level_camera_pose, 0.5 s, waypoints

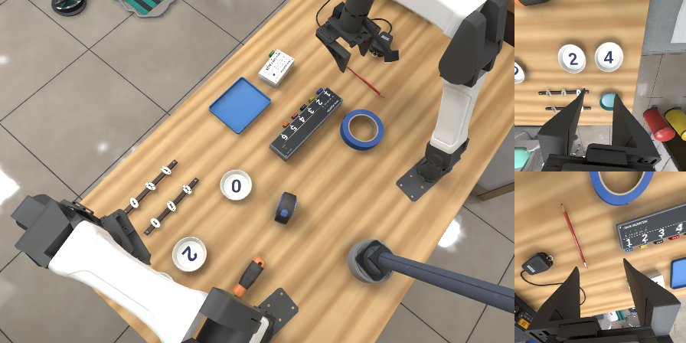R 285 734 545, 3 100 -2, -75 0 -66, 75. L -198 692 25, 4 100 0, -81 4 -58, 50. Camera 849, 5 95 31, 100 -5 0
R571683386503600498425500434075 L451673256504600500419504442050

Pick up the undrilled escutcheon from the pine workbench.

L475678278502600499401501484050
